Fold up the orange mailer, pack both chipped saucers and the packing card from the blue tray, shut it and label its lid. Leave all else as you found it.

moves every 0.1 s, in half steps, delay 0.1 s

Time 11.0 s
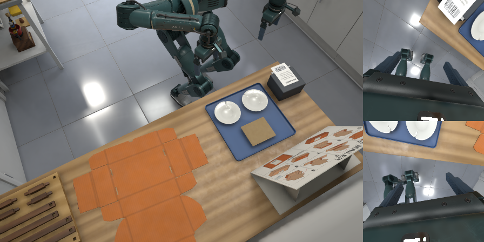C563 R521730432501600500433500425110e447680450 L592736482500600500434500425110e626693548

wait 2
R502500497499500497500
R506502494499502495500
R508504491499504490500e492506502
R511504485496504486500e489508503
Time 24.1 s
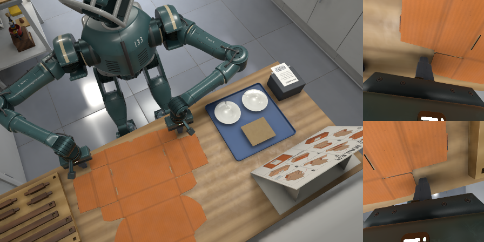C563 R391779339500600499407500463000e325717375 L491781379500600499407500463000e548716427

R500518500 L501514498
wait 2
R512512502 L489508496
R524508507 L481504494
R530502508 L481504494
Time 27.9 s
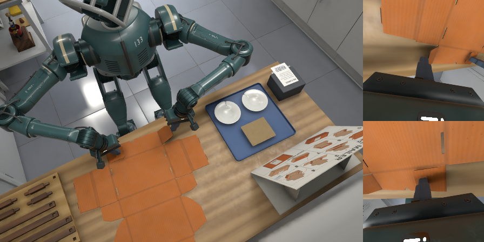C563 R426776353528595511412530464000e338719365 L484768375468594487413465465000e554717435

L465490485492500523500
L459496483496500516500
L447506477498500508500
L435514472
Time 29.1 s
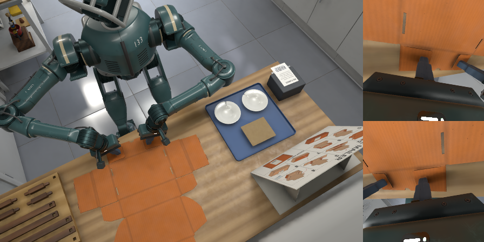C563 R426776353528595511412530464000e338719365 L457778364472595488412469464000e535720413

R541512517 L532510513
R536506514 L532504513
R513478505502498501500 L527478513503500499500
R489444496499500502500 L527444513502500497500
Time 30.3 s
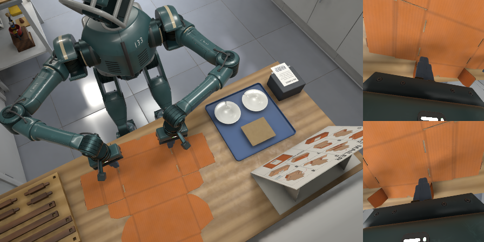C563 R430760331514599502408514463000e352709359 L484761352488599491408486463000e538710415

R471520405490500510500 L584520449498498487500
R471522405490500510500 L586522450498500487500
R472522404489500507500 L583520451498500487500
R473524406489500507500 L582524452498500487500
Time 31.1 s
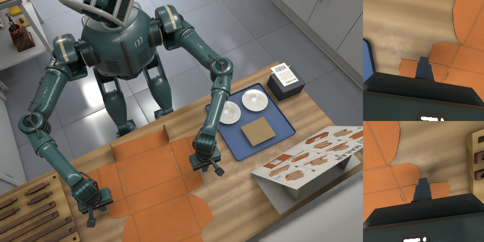C563 R419773293504600491407501463000e367714355 L518774332503600491407500463000e533714411

R500536488 L507534492
R500528496 L502526497
R498516499 L501516498
R498512499
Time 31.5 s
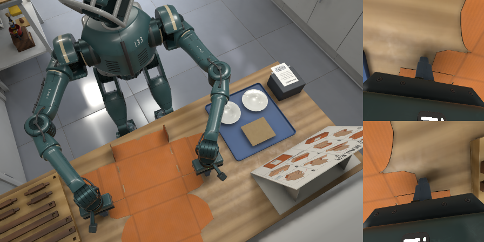C563 R419779291504599490407500463000e370718354 L520781330504599490407500463000e531718409

hold
L500510500
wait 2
R510510506 L489506491
R520506509 L477504484
R524502511 L477504484
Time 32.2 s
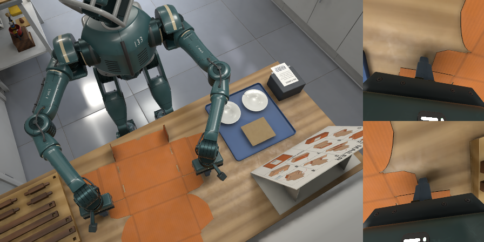C563 R419779291504599490407500463000e370718354 L520781330504599490407500462000e530718409

R517496507501500498500
R511480504505500487500
R514462503509500475500
R519456506512500470500
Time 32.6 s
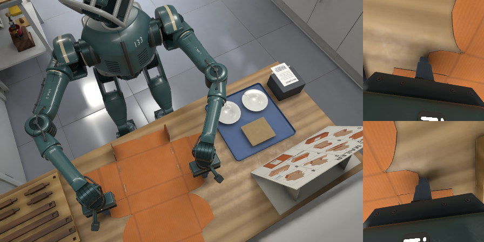C563 R421777292507599491407504463000e370717354 L517781329504599491407500462000e528718407

R523458508513500468500
R525466509513500468500
R525476509512500470500
R526482510512500470500
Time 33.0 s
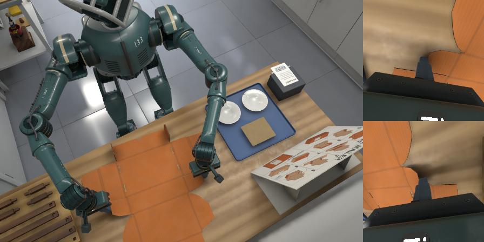C563 R425768293529596500410527465000e366717355 L517781329504599491407500462000e528718407

R528486511511500472500
R532490513508500477500
R538492515506500485500
R552500518504500493500
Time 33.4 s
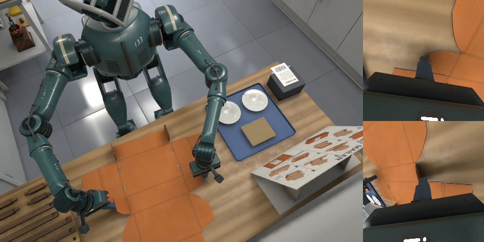C563 R431764296547588507418547468000e365720355 L517781329504599491407500462000e528718407

R563506522501500498500
R562516524496500507500
R559526522494500515500
R552538518491500520500
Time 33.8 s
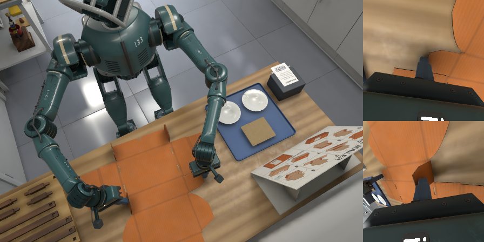C563 R443765301548587508418548468000e369720354 L517781328504599490407500463000e528718407

R544544516490500522500
R530544512493500517500e539500497
R517538507497500510500e523500499
R506524501e514504499
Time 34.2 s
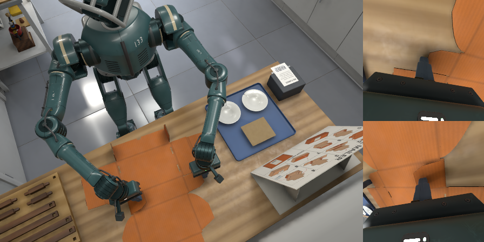C563 R453774304534594502412533465000e379720354 L517781328504599490407500463000e528718407

hold
R502510501500500500500
hold
hold
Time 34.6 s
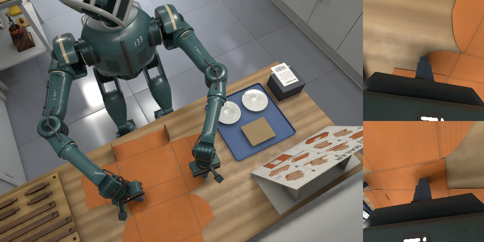C563 R453776304532595501411531466000e380720354 L517781328504599490407500463000e528718407

L494500499
L490494497
L488478498495500513500
L484462496490502526500
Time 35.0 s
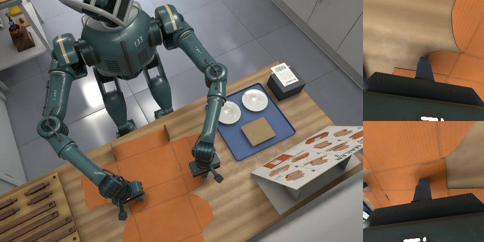C563 R453776304532595501411531466000e380720354 L517780328504599490407500462000e528718407

L479456493488502533500
L475456491488502533500
L474464490488502530500
L475474491488500530500
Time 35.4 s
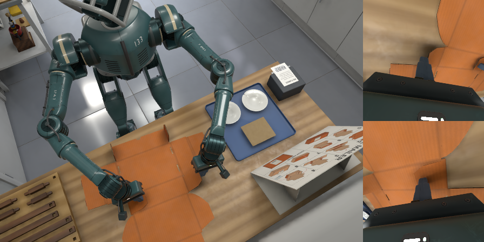C563 R453776304532595501411531466000e380720354 L513769327479596480410473465000e534717412

L475482491489500531500
L474486490490500529500
L467490488492500523500
L461494484494500515500
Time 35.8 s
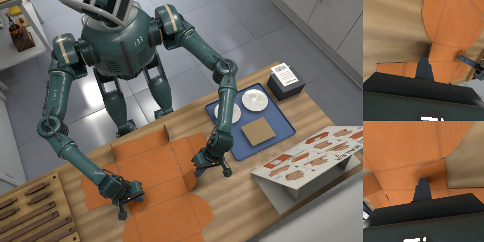C563 R453776304532595501411531466000e380720354 L508766325462589474417455467000e536720414

L447504479
L437514473
L437516473502500492500
L442526476506500485500
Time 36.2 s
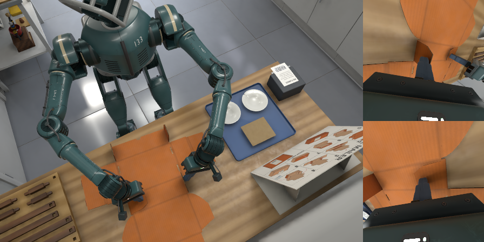C563 R453776304532595501411531466000e380720354 L495767320460587473418452468000e530721409

L448538478509500480500
L456546480508500477500
L468546487505500482500
R502506501 L485532494503500490500
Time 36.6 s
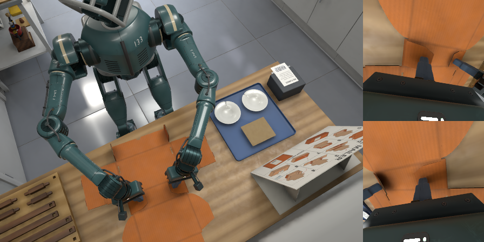C563 R453776304532595501411531466000e380720354 L486775316472593478412466466000e518721402

R494478499499500502500 L506490501503500495500
R484444496498500503500 L520446509503500495500
R479420493496500511500 L524422511504500489500
R478426499495498518500 L515428513507500483500
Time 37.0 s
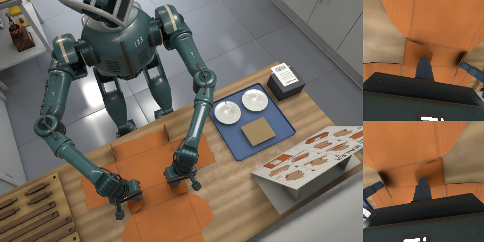C563 R451768304530595500411528465000e379717354 L488769317478595480411472465000e516718401

R463454532496498516500 L491458525510500483500
R443482564500500512500 L467490541510500487500
R428496565503500511500 L456504549510502490500
R423502551503500511500 L459508548512502491500
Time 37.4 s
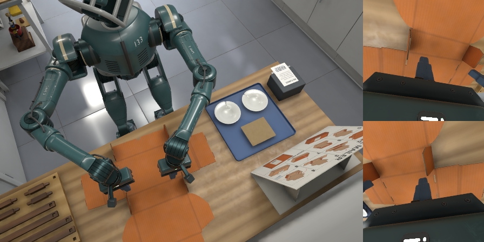C563 R441759312519598498408517464000e371709354 L484762324489598487408484463000e516711401

R413510520503498511500 L459512543512500491500
R401516492503498511500 L461520540509500492500
R398518481503500511500 L467532534508500493500
R398518481502500513500 L471542532508500493500
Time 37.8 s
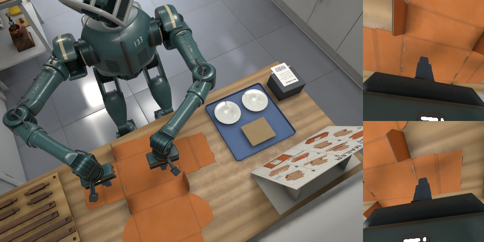C563 R421761315511599499407510463000e355709358 L475765333496600494407494463000e516710401

R398518481500500512500e451500521 L473546528507502495500
R401520480500500512500e456500521 L477544524507502495500e489512496
R411530482501500510500e461510519 L485536514
R427546486501500507500e472514514 L492528507
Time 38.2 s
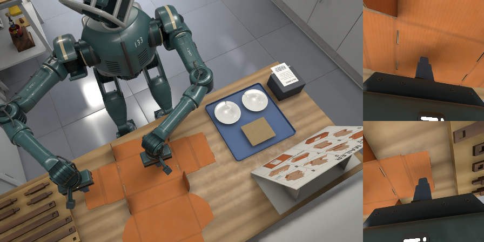C563 R399766311502600500407502463000e344710362 L470775339500600500407500464000e513713400

R453554494 L498526503
R478550499 L500522500
R493540501 L501518498
R498528499 L500518500
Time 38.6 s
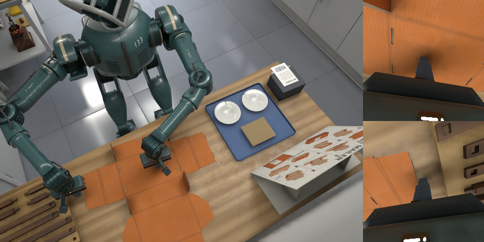C563 R390777310500600500407500463000e340714364 L469780339500600500407500463000e513716400

R501518498 L500518500
L500520500
R501508498
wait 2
R512506502
R522504506
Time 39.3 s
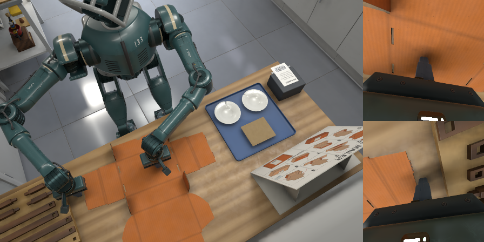C563 R390779310500600499407500464000e340715364 L469780339500600499407499463000e513716400

R524502507
R514496503504498498500
R511480501507498488500
R514464503509500475500
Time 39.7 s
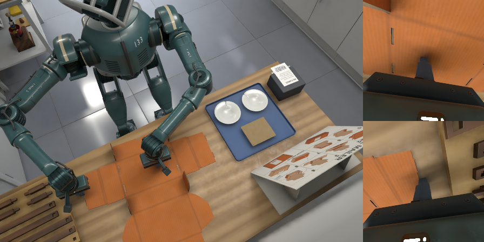C563 R393779310500600500407500464000e341715364 L469780339500600499407500463000e513716400

R522458506512500467500
R527460509513498468500
R531468511513498468500
R531476511512500470500
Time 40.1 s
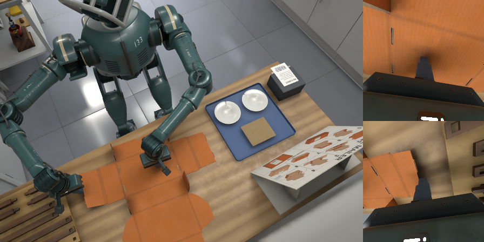C563 R395770311519598507409521464000e338715366 L469780339500600499407500463000e513716400

R531484511512500470500
R533488512512498470500
R539492513510498478500
R544498516508500486500
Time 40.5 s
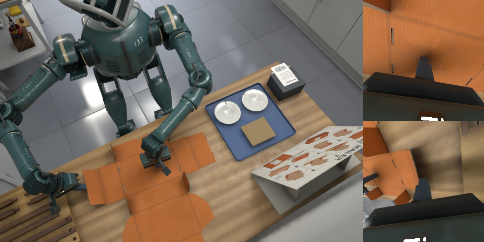C563 R400765313540590515416543467000e336716367 L469780339500600499407500463000e513716400

R549506519
R549516519
R545514514497500510500e517490487
R534520513493500517500
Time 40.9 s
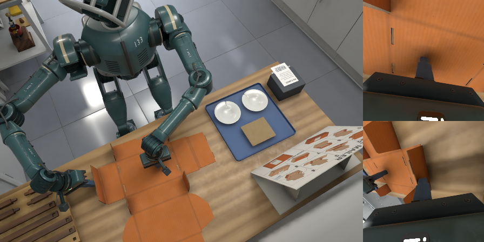C563 R409764317546587518419549468000e338718366 L469780339500600499407500463000e513716400

R506528501495498513500
R476536489
R471542486499500506500
R482540492497500510500
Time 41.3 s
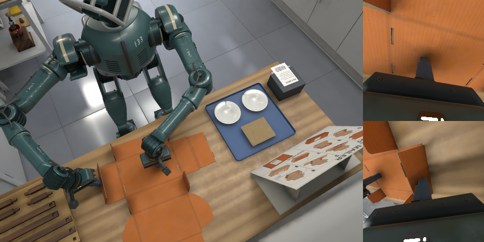C563 R411770318537592515415540466000e340717364 L469780339500600499407500463000e513716400

R501506498496500511500
R516470504496500511500
R527452509495500513500
R534452510494500515500
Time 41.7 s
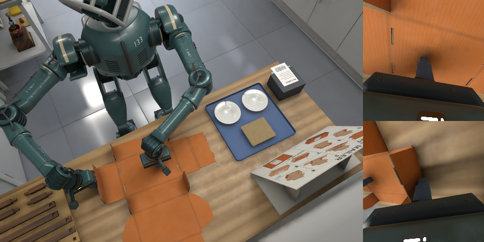C563 R410771317530595512412532465000e341716364 L469780339500600499407500463000e513716400

R540456511494500515500
R545462514494500515500
R550470517493500517500
R555478517493500517500e551470483
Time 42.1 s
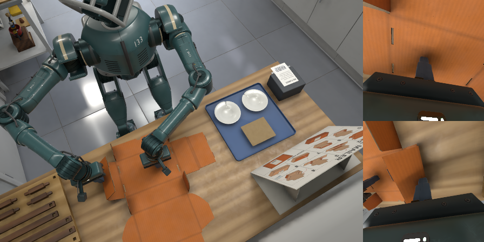C563 R417761320518598507409520464000e347711361 L469780339500600499407500463000e513716400

R555488517495498513500
R547492515494500510500
R507488499497500505500
R466478483
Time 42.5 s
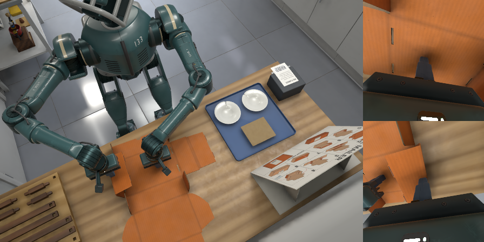C563 R428757325507600502407507463000e358705358 L469780339500600499407499463000e513716400

R450468479
R454460480
R463452481
R469454485
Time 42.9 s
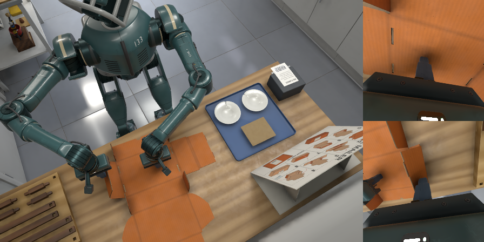C563 R419751321507600502407508463000e352704359 L469780339500600499407500463000e513716400

R483470490
R494488494
hold
R499502497
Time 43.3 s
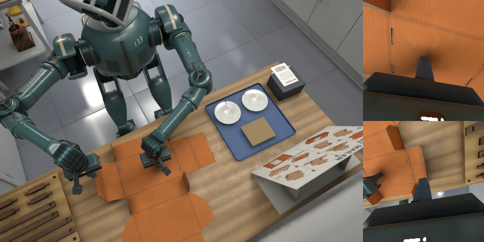C563 R415743319507600502407508463000e351701361 L469780339500600499407500463000e513716400

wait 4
R502504497
hold
R502504497
hold
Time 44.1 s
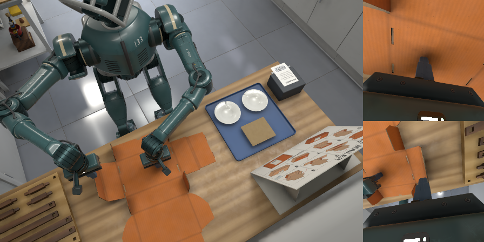C563 R415744319507600502407507463000e351701360 L469780339500600499407500463000e513716400

hold
R521502507501528503540 L515490506
R541502517501556505540 L534464513
R550500521501566507540e536478493 L561460523
R549498523501566507540 L579478531
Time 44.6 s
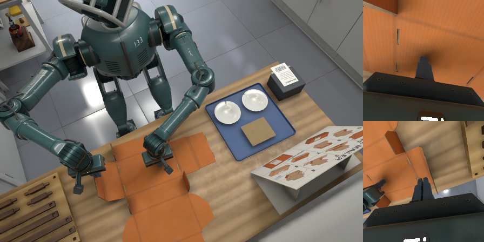C563 R419744321505600502402506483006e354701359 L472777340500600500407500463000e516714401

R547502522500564504540 L587492533
R547506522500564504540 L589494534
R545510521498566503540 L588494536
R545518519498566503540 L589494534
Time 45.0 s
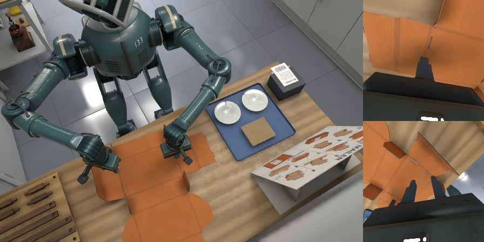C563 R430744326501600501405501532042e362697358 L491773348499600500407499463000e532712411

R541534517499566502540 L589494534
R539550516500566500540 L589494534
R536560514498562499540 L587494533
R531566511498556499500e527518493 L585496532
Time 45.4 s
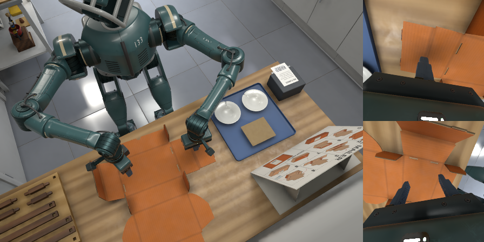C563 R440751330500600500433500574078e370698357 L511772356499600500407499463000e545711423

R523578508500544500500e522522494 L574512528
R517584507500528500500 L553530521e521506532
R508580502500514500500 L528536511
R502568501 L510534503
